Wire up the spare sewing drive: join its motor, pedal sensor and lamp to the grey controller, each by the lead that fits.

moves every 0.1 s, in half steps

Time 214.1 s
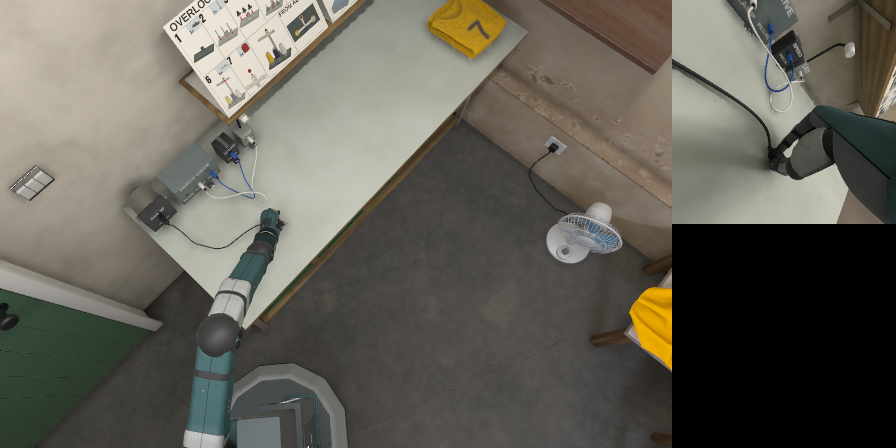C573 R444892374529594519483485597003t513534625i516559625m507544572e427785274

R496504498502494494500
R491504491503488486500m500500497
R483504483508480479500
R476506476512472469500
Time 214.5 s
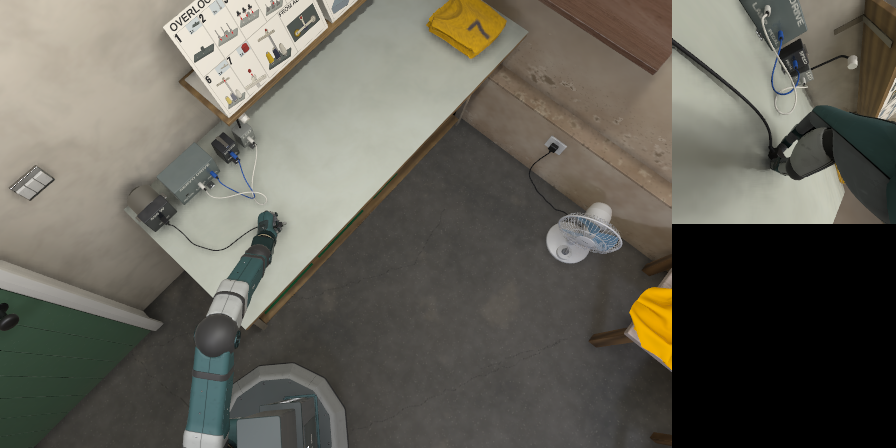C573 R442892373535590525473484595002t513535624i516560625m507544569e425784273

R472506472515468461500
R472508472517468459500
R478508474521472459500
R483508481523478462500
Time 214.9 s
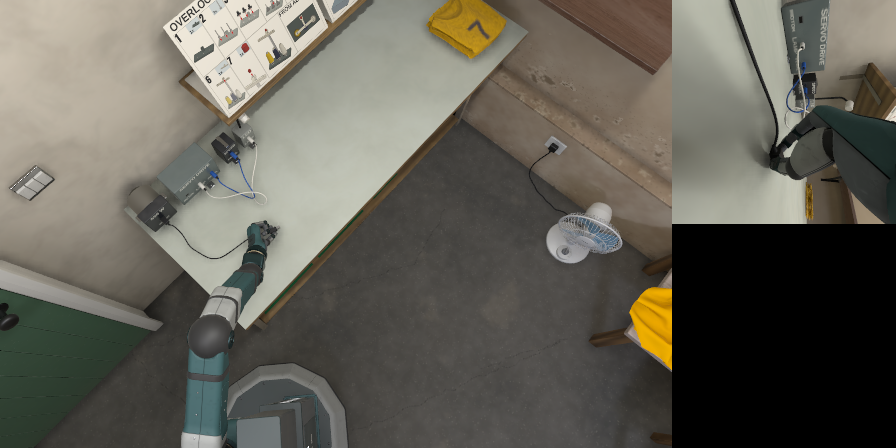C573 R437893368552572546448484584003t514535624i516560625m507544569e422783273

R489506489518484471500
R494504494511490481500
R498502498507496490500
hold
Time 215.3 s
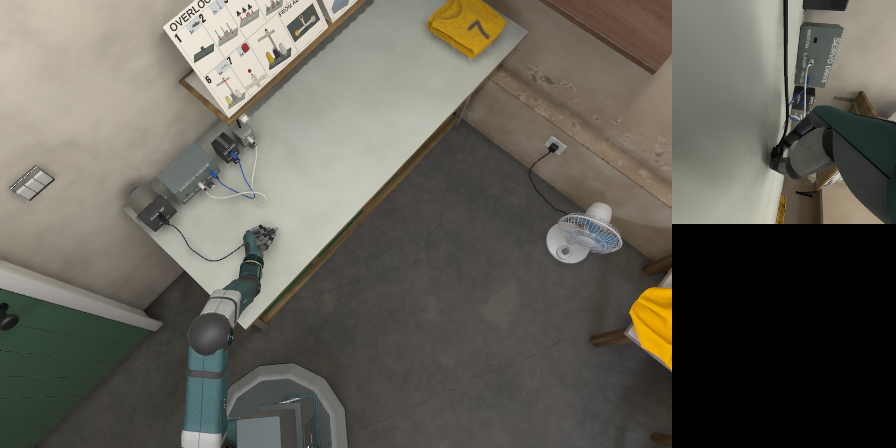C573 R436893366558559557439485578002t514535624i516559625m507544569e422785274

R500500500
hold
hold
Rt501505499i501495499m500500499
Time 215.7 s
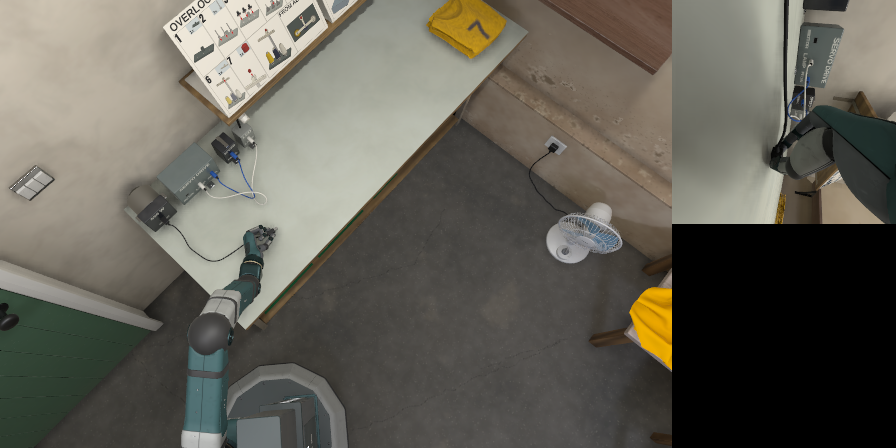C573 R436893366558558557439485578001t515536624i516559625m507544569e422785274

Rt501506498m500500498
R500496500i501495498m500500497
R500492500t500506498i500494498
R498482500
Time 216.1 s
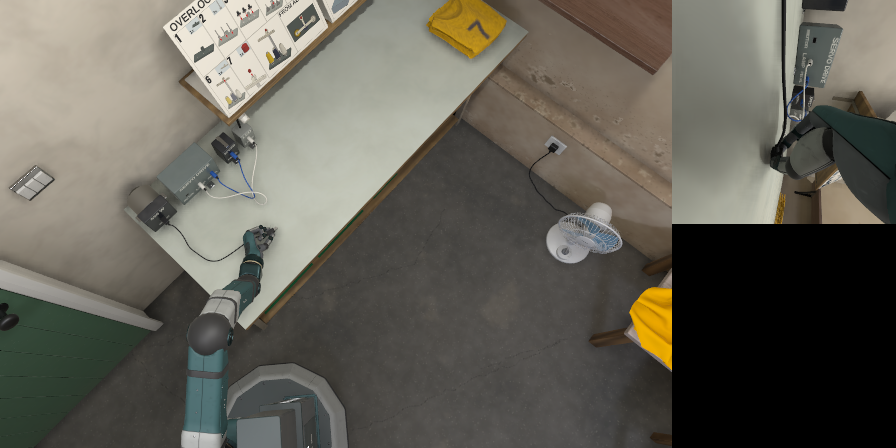C573 R436892366558558557439485578000t515536624i516558625m507544566e421785274

R494472498500498500500m500500499
R484462495
R474452494500496500500
R469446492500494500500
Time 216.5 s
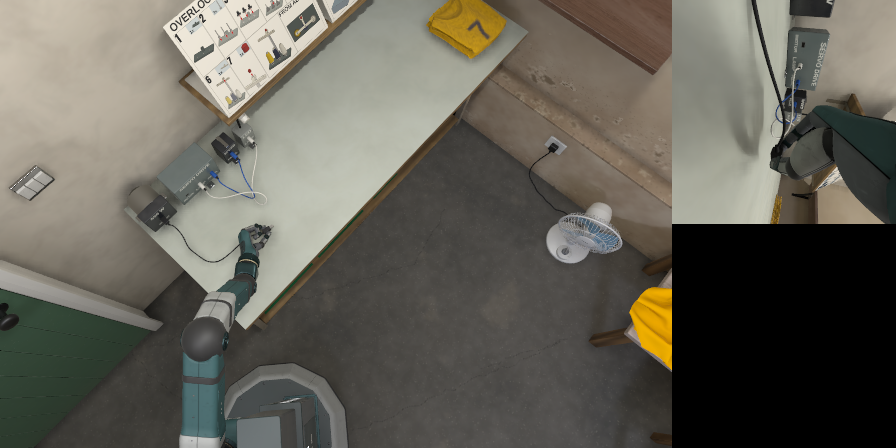C573 R433884366557558558437485576002t514535624i516559626m507544565e420778271

R467446491500494500500
R473458492500496500500
R482472497500496500500
R490486499
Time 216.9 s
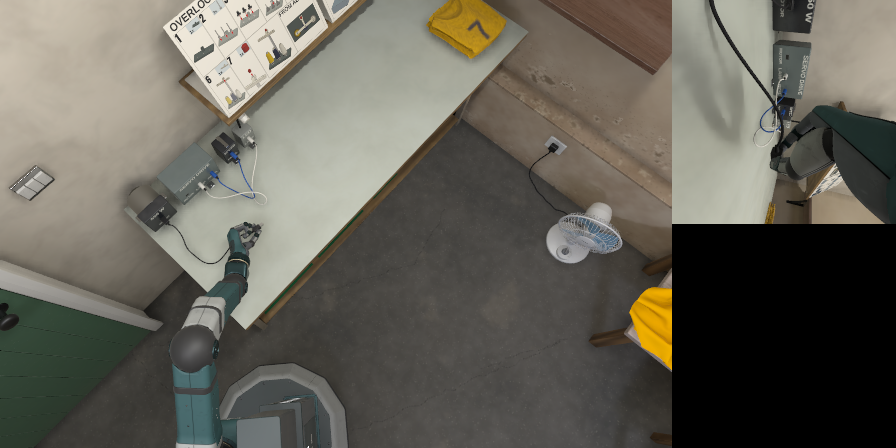C573 R427875364555558560434485574002t514535624i516559626m507544565e417771266

hold
hold
hold
R492496503496496494500i501492497m500500499
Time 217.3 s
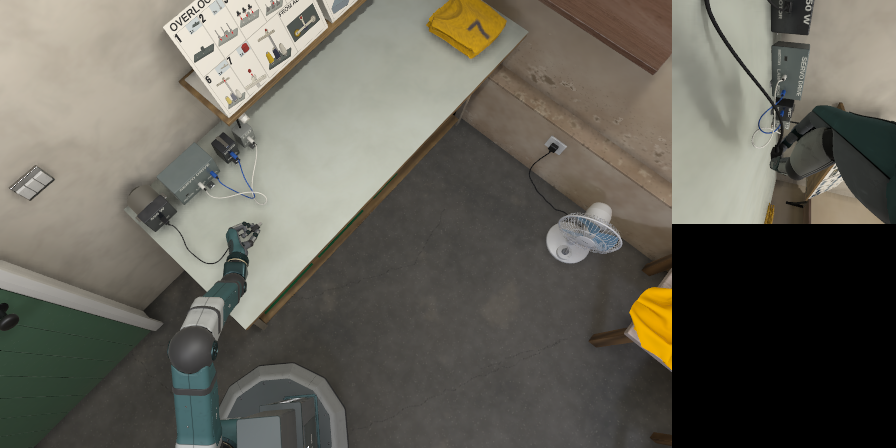C573 R426874364555558560434486574002t514535624i516559626m507544565e417770265

R479492510493490485500t501508498
R463486517488482475500
R448480522482474467500m500501499
R434474527479466456500t501510498i501491498
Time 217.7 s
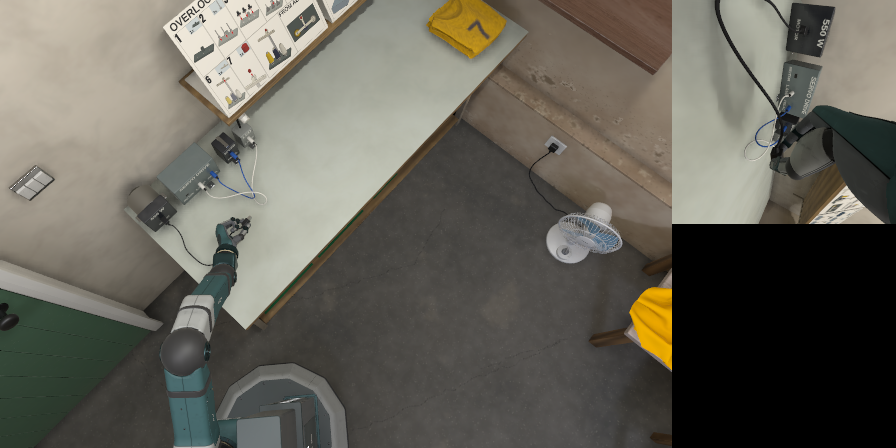C573 R417871368556553564422509562002t514535624i516559625m507545564e413769264

R425470532478458450500t501511497i502489497
R423468534478454450500t501513496i502487496m500500499
R421468532478452450500t502514495i503486495
R424474528482452452500t502516494i503484494
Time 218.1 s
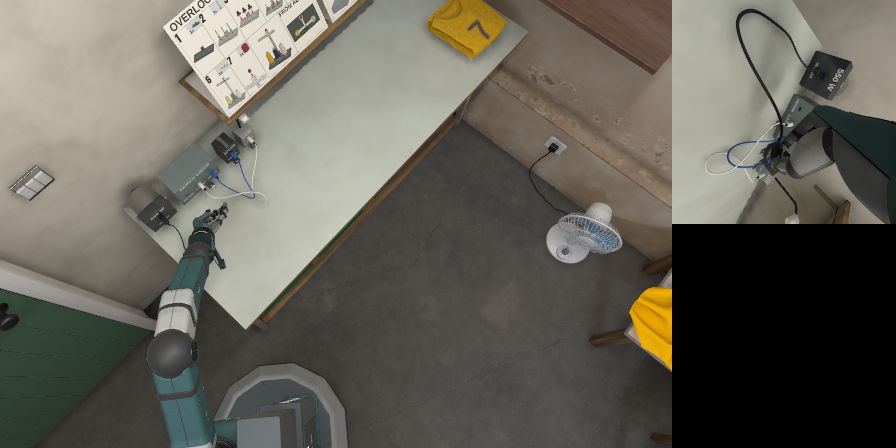C573 R401863376550543575417549528002t514536624i516559626m507545563e407768263

R430482527486450453500t502517494i503482493
R438496519492448453500
R447510510499448454500
R456528499507448454500
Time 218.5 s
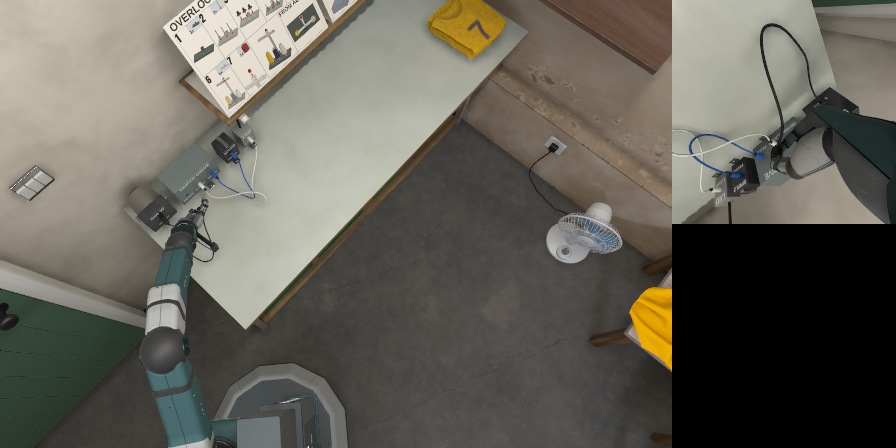C573 R387863380531531590436577496001t514536624i516559626m507545563e401772265

R464542493513448455500
R469550490516448453500t502514495i502485494
R471550490516448453500t502509498i501490497
R472548494515454459500i501491497
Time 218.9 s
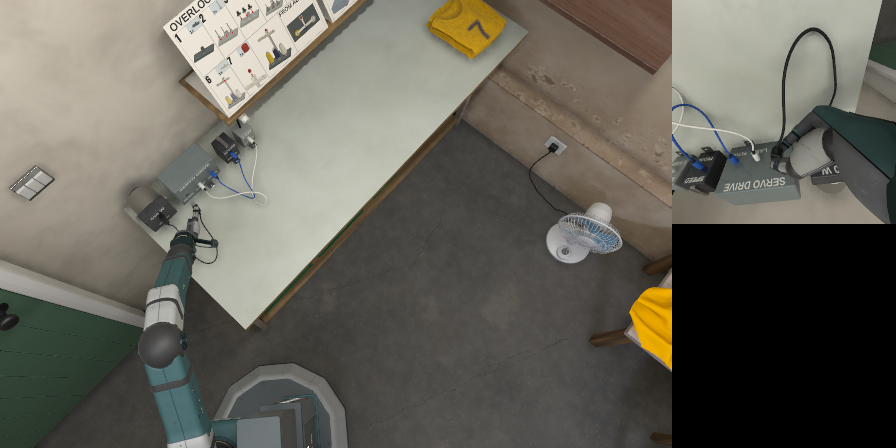C573 R379874379502514599471595487002t514535625i516559625m507545563e398776268

R474542498515462465500t501508498i501492498
R476534502510472475500
R480526504507482485500
R487516507505490492500
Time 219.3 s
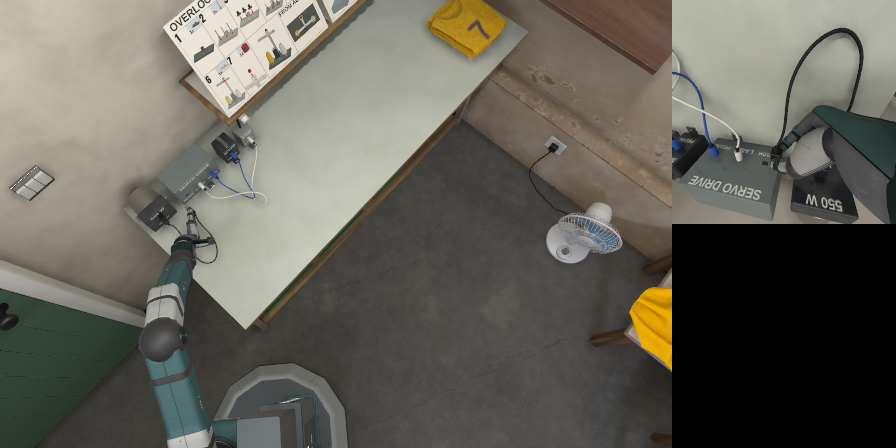C573 R374880380485508599490599490002t514535625i516559626m507545563e396782271

R494510506
hold
R498500500
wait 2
R502502506
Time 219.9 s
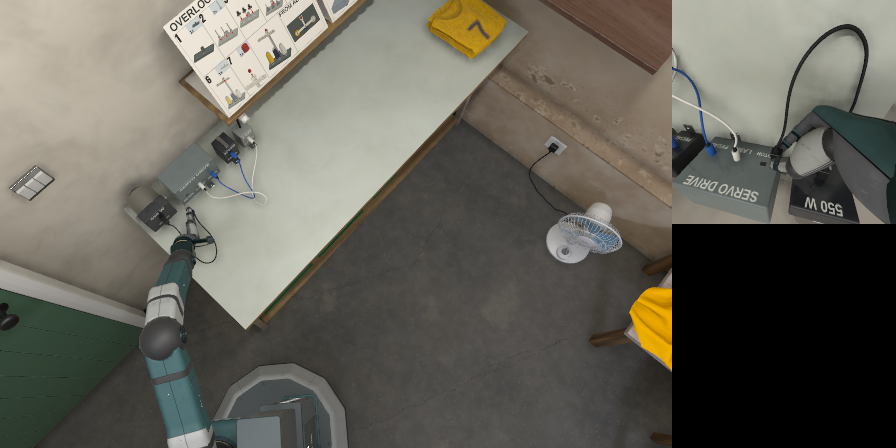C573 R373881380485508598490599490002t514535625i516559626m507545563e395784272

R505506512
R506512521502502500500
R508514529
R508514531502502500500
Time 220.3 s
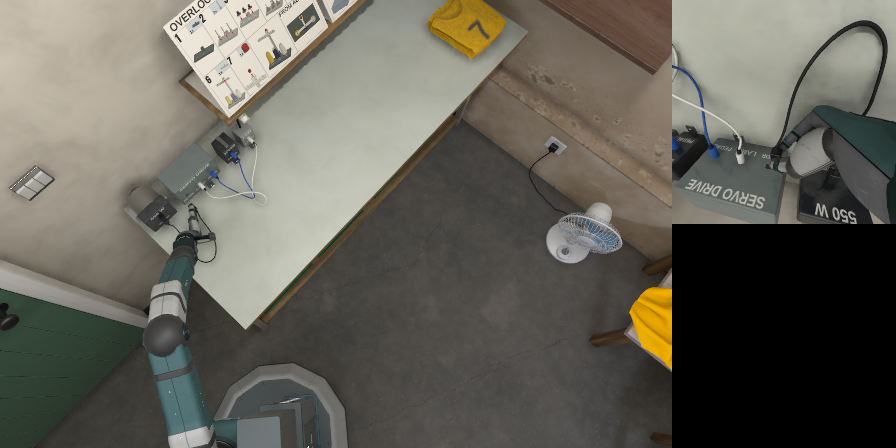C573 R374883385486507599490599491002t514535625i516559626m507545563e396788274

R504512528504502500500
R498508522
R495504516
R491500511
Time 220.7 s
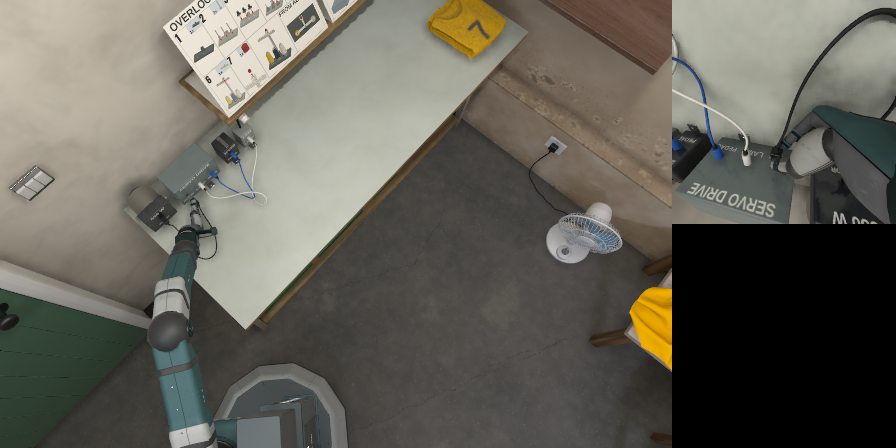C573 R375885390486506599490599493002t514535625i516559626m507545563e396794276

R489500511500498500500
R489500507
R492498505
R494498504
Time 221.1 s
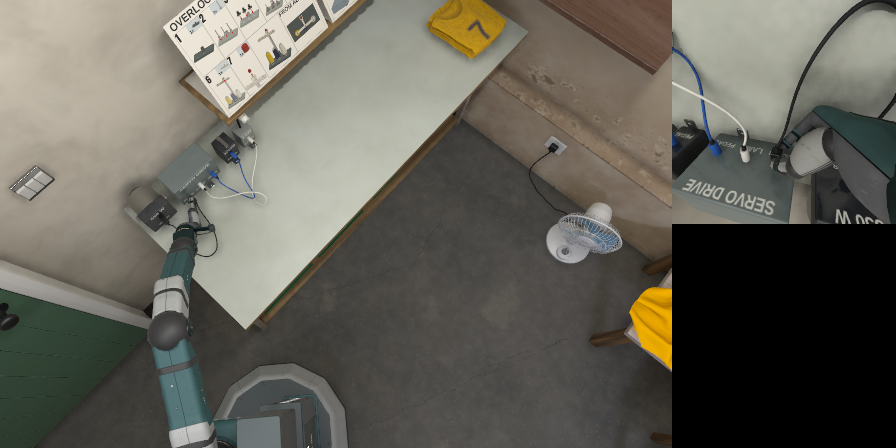C573 R373885392485506599490599493002t514535625i516559626m507545563e395795277

R494498502
R496498502t501509497i502490496
Rt501511497i502489496
Rt501513496i502487495
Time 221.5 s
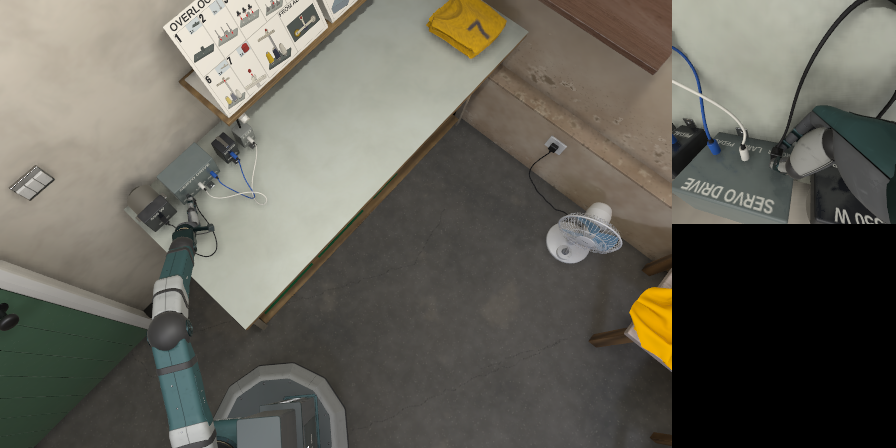C573 R372885392485506599490599493002t514535625i516559625m507545563e395796277

Rt501515495i502486495
Rt502519493i503482493
Rt503529487i505472487m500500501
R498500502t504533485i506469484
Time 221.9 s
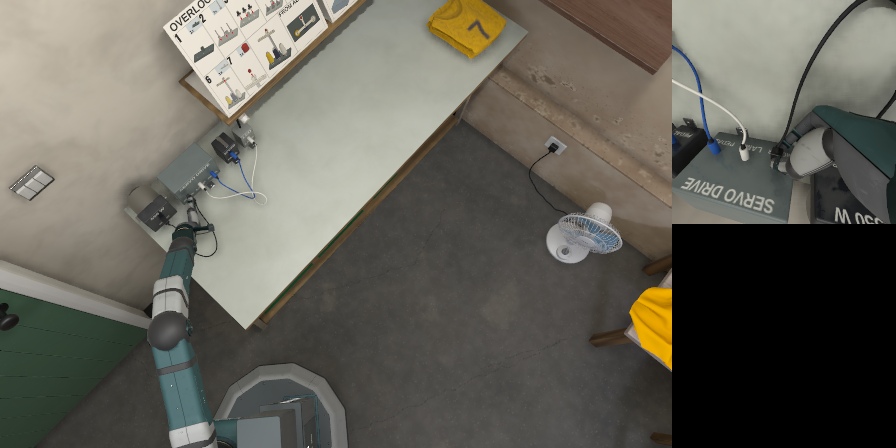C573 R372885392485506599490599493001t514536624i516558625m507545563e395796277

Ri506468483
Rt504532485m500500499
R498500504
R496500506
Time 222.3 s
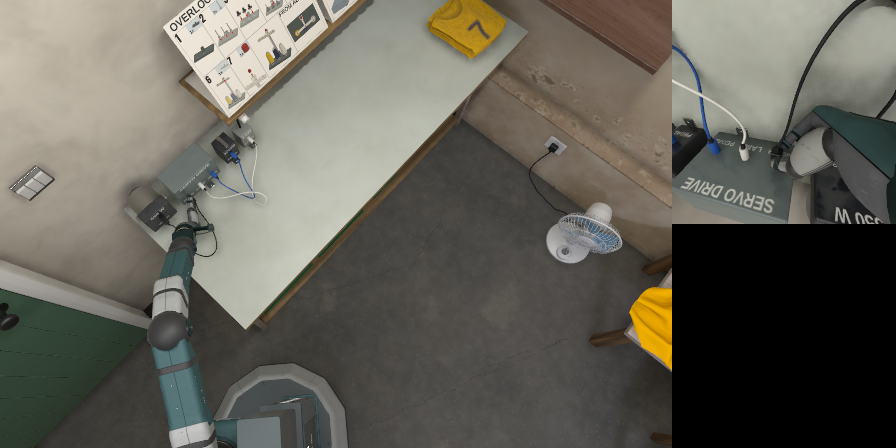C573 R372885392485506599490599493000t514536624i516558625m507545563e395796277

R491500509500498500500
R487500511
R487500511
R485500513
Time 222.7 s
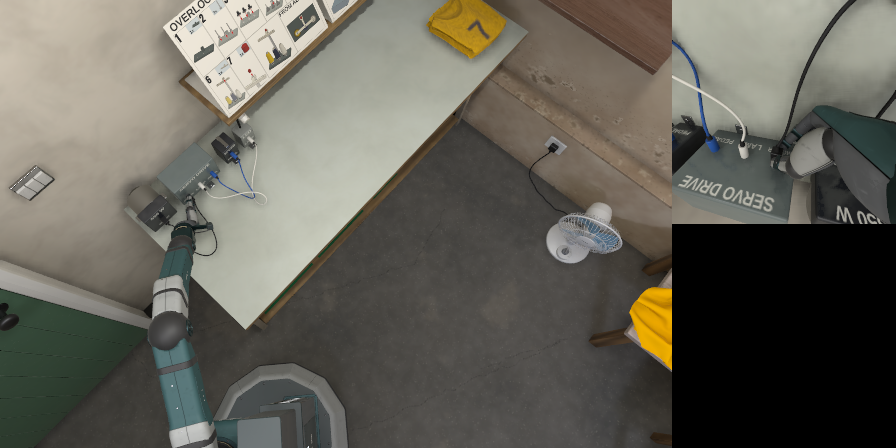C573 R371885393485506599490599492000t514536624i516558625m507545562e394797277

R485500515
R487500513
Rt504533484i505470484
R489500511502498498500
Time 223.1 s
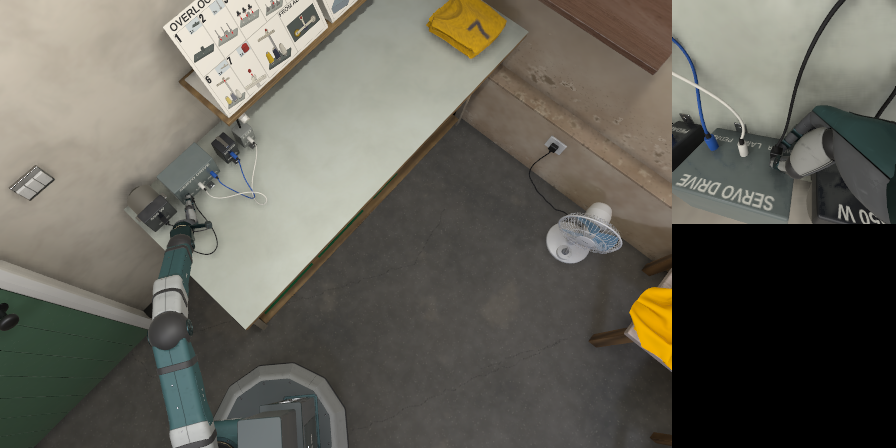C573 R370885394485506599489599492000t515536624i517558625m507545562e394798277

hold
hold
R496500506500500500500t503530486i504472486
R502500500t502524490i503478490
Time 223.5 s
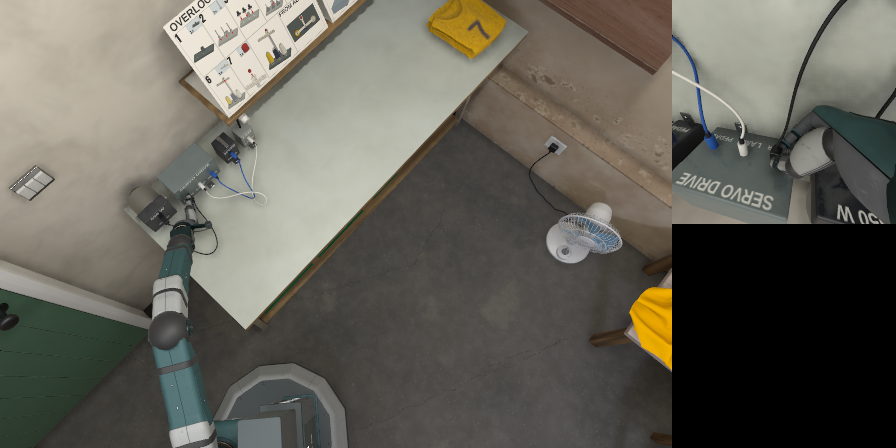C573 R370885394484506599490599493000t515536624i517558625m507545562e394798277

R502500498t502519493i502482493
R502500498t502516495i502485495
R502500496t502514496i502488496
R502500496t502512496i502489496
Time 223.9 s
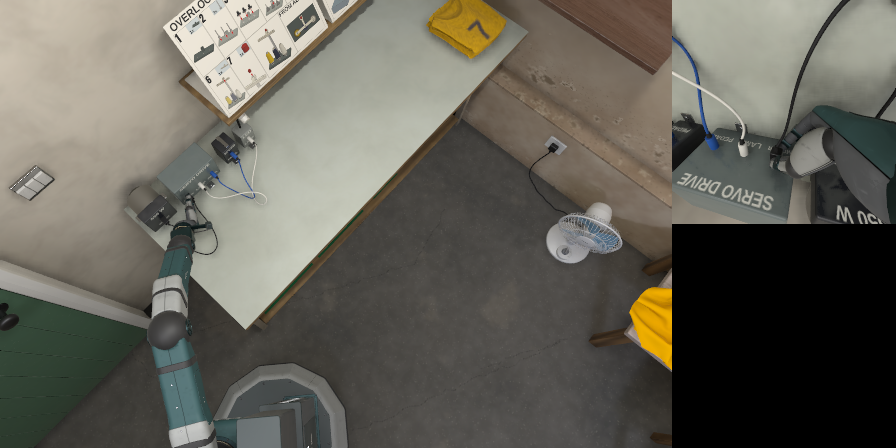C573 R370885394484505599490599493002t515535625i517559626m507545562e394797277

R504500496500502500500t502510497i501491497
hold
Rt502509497
Ri501491497
Rt501506498i500494498
Rt500502499i500498499
Rt500499500i500501500
R502502496500500500500t501497500i501503500
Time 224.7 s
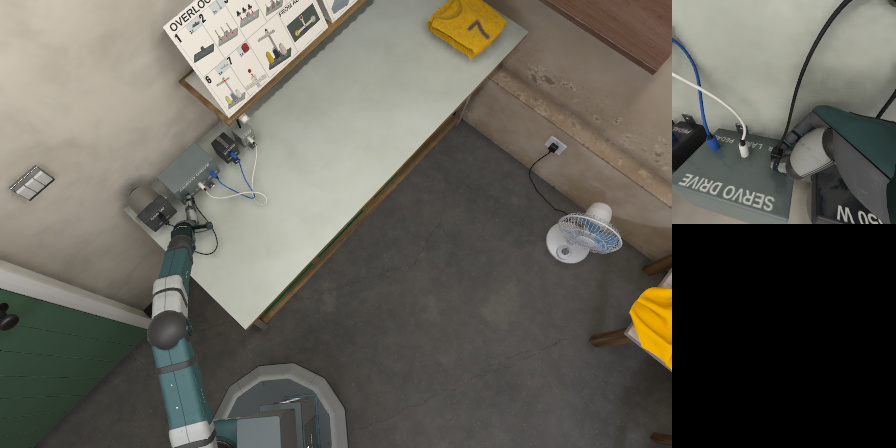C573 R371885394485505599490599493004t514534625i516561626m507545562e394797277

Rt501495500i500505500
Ri500504500
R500500500t500497500i499502500m500500501
Rt500499500i499499500m500499505
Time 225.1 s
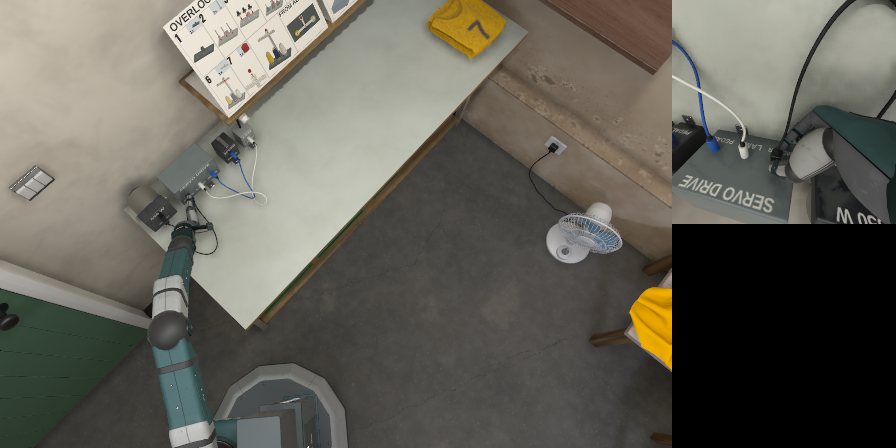C573 R371885393485505599490599493011t514530625i516565626m507545563e394797277

Rm499499506
R500498494
R503496486t501500500
R504494476m500498504
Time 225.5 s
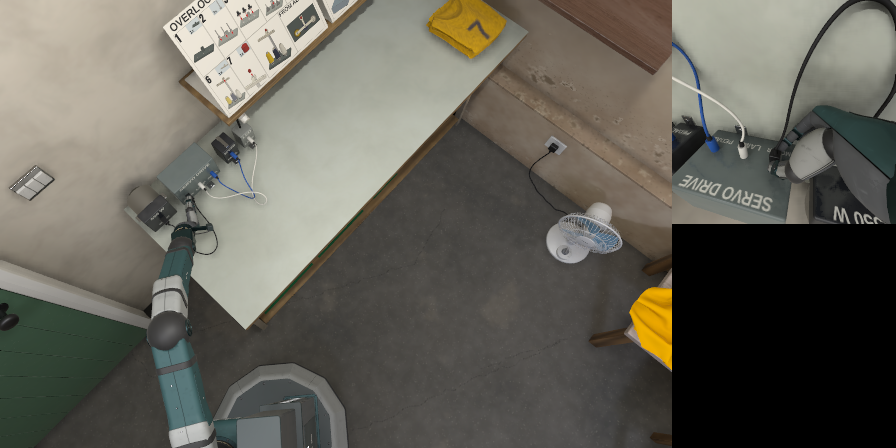C573 R371885392485505599490599493010t515529625i515564626m506544568e394795277

R507488466
R511480457496500500500m500499504
R516470449494500500500
R524460446492502497500
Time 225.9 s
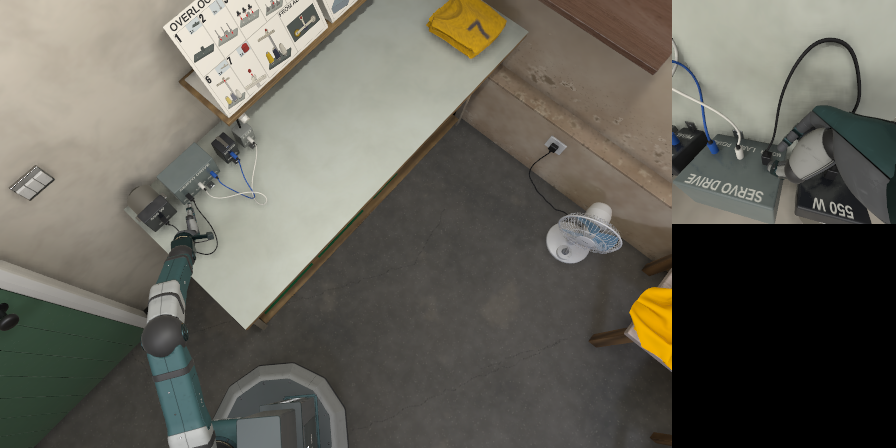C573 R373881383485507599490599491009t515529625i515564626m506542572e395785273

R532448444490502497500t500495500i500505500m500501501
R538438443490504497500t500484500i500516500m500501501
R545434441492506497500m500501501
R550432444494506500500m500501501
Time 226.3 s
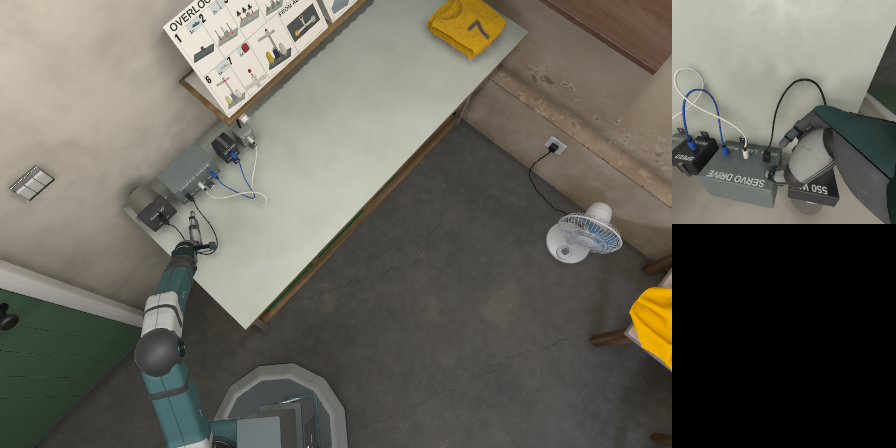C573 R381868370487514598492599485027t515518625i515576626m506543573e400768262

R554430446496508500500
R558430446498508500500
R558432446498508500500
R554440454498508500500
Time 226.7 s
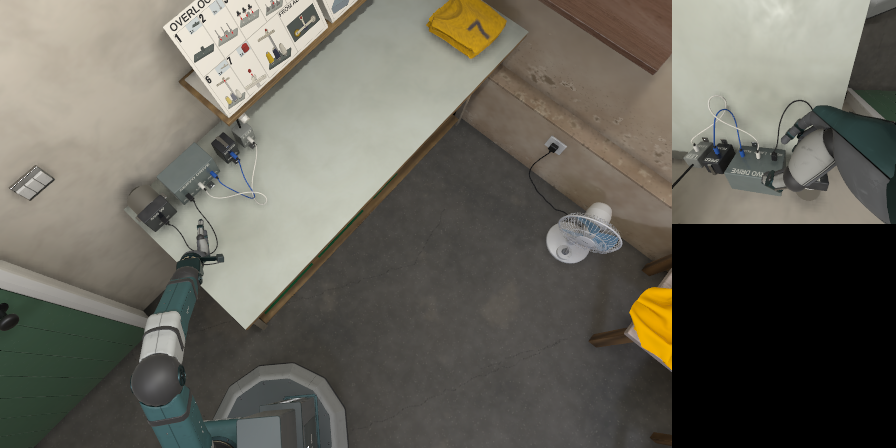C573 R392855359492516598491598484033t515514625i515580626m506544574e406754248

R545450461500508500500
R534464473
R523476484500504500500
R513488493
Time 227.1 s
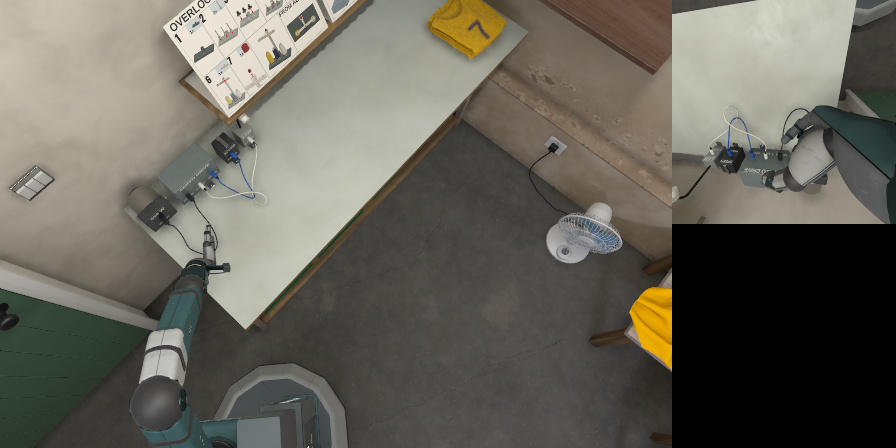C573 R401845351497516599490598484034t515513625i515580626m506544574e409748239

hold
hold
hold
hold
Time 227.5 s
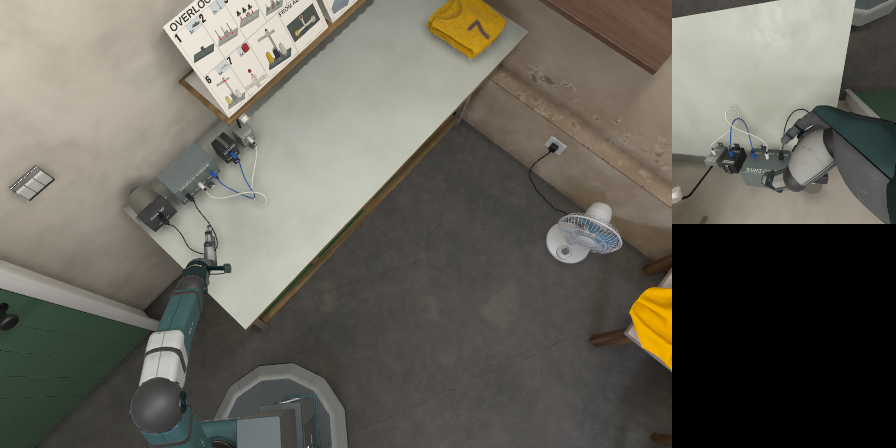C573 R401844350497516599490598484034t515513625i515580626m506544574e409748239

hold
hold
hold
hold
